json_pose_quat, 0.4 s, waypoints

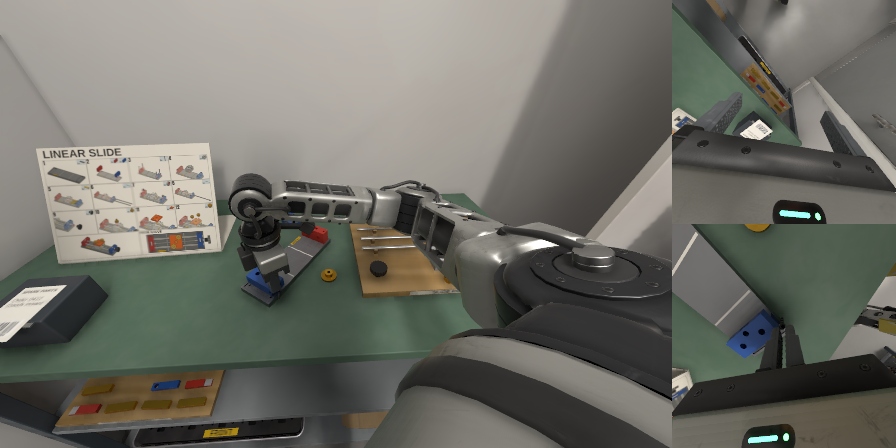R 421 -174 63, 0 0 -100, -99 17 0, 7. L 420 262 301, 0 0 -100, 0 100 0, 110. Base. Head -43 36. Camera 104 -60 445, 59 -55 -59, -68 -73 0
{"right": {"position": [0.421, -0.174, 0.063], "rotation": [0.000, 0.644, -0.765, 0.002], "gripper": 0.007}, "left": {"position": [0.420, 0.262, 0.301], "rotation": [0.000, -0.001, 1.000, 0.000], "gripper": 0.110}, "base": [0.000, 0.000, 0.000], "head": [-0.749, 0.628]}

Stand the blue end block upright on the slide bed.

{"right": {"position": [0.420, -0.175, 0.063], "rotation": [0.000, 0.723, -0.691, 0.002], "gripper": 0.022}, "left": {"position": [0.421, 0.262, 0.301]}}
